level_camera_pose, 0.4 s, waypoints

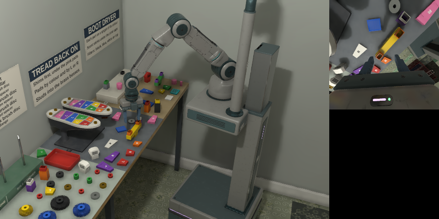R -141 1050 1613, 0 100 -1, 91 0 41, 61. Base. Camera 1174, 2 52 85, 100 -3 0
R465762653500600499591500541061 B500500500

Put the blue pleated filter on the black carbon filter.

R466766662497600502566501575061 B500500499
